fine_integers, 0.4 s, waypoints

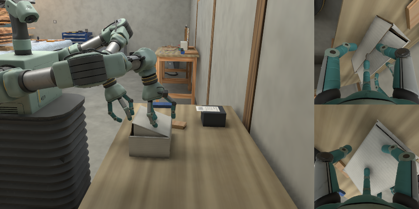R 582 -47 133, 27 1 -96, -96 -9 -27, 80, tips 0 -48 147, 42 24 147, -41 25 147. L 431 23 110, 43 0 -90, 45 87 21, 52, tips 0 34 146, 30 -17 146, -30 -17 146. Base. Camera 637 -989 503, -7 95 -31, 100 8 1
58238,-4714,13304,-21682,19770,-2945,8010,0,-4793,14682,4184,2398,14659,-4112,2475,14666,43143,2295,10996,7052,26188,1538,5246,0,3371,14635,2990,-1713,14636,-2990,-1724,14646,0,0,0

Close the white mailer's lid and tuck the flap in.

57601,-4670,10806,-21785,19773,-3010,8240,0,-4809,14682,4160,2412,14726,-4079,3079,14740,45634,12991,13624,4646,25920,-141,4219,0,3069,14638,2578,-1465,14597,-2581,-1479,14607,-3,-5,2
